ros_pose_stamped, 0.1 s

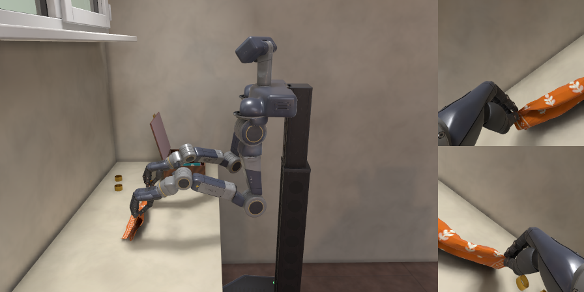R 549 28 914, 39 5 -92, 91 12 39, 0, tips 15 36 125, 22 49 125, 5 50 127, -13 47 121, -28 49 110. L 510 295 914, 39 5 -92, -91 -12 -39, 0, tips 16 -35 123, 21 -48 125, 4 -44 124, -12 -47 122, -28 -49 109. Base. Camera 67 1428 1542, 10 -95 -29, -99 -11 0
right_pose: {position: {x: 0.5487, y: 0.0283, z: 0.9144}, orientation: {x: 0.645, y: 0.738, z: 0.150, w: 0.131}}
right_gripper: {position: 0.0000}
right_thumb: {thumb_x: 0.0148, thumb_y: 0.0359, thumb_z: 0.1253}
right_index: {index_x: 0.0216, index_y: 0.0491, index_z: 0.1253}
right_middle: {middle_x: 0.0046, middle_y: 0.0504, middle_z: 0.1267}
right_ring: {ring_x: -0.0126, ring_y: 0.0470, ring_z: 0.1211}
right_little: {little_x: -0.0279, little_y: 0.0491, little_z: 0.1095}
left_pose: {position: {x: 0.5101, y: 0.2954, z: 0.9141}, orientation: {x: -0.738, y: 0.645, z: -0.132, w: 0.151}}
left_gripper: {position: 0.0000}
left_thumb: {thumb_x: 0.0162, thumb_y: -0.0351, thumb_z: 0.1229}
left_index: {index_x: 0.0212, index_y: -0.0477, index_z: 0.1248}
left_middle: {middle_x: 0.0042, middle_y: -0.0436, middle_z: 0.1240}
left_ring: {ring_x: -0.0123, ring_y: -0.0469, ring_z: 0.1219}
left_little: {little_x: -0.0277, little_y: -0.0491, little_z: 0.1093}
base: {forward: 0.0000, left: 0.0000, turn_left: 0.000}

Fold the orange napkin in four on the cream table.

right_pose: {position: {x: 0.5321, y: 0.0259, z: 0.9057}, orientation: {x: 0.646, y: 0.739, z: 0.144, w: 0.128}}
right_thumb: {thumb_x: 0.0205, thumb_y: 0.0804, thumb_z: 0.1004}
right_index: {index_x: 0.0186, index_y: 0.0262, index_z: 0.1133}
right_middle: {middle_x: 0.0051, middle_y: 0.0354, middle_z: 0.1184}
right_ring: {ring_x: -0.0126, ring_y: 0.0469, ring_z: 0.1212}
right_little: {little_x: -0.0275, little_y: 0.0499, little_z: 0.1095}
left_pose: {position: {x: 0.4935, y: 0.2929, z: 0.9064}, orientation: {x: -0.739, y: 0.645, z: -0.129, w: 0.145}}
left_thumb: {thumb_x: 0.0199, thumb_y: -0.0692, thumb_z: 0.1058}
left_index: {index_x: 0.0180, index_y: -0.0254, index_z: 0.1129}
left_middle: {middle_x: 0.0053, middle_y: -0.0358, middle_z: 0.1191}
left_little: {little_x: -0.0276, little_y: -0.0496, little_z: 0.1093}
base: {forward: -0.0001, left: 0.0000, turn_left: 0.000}
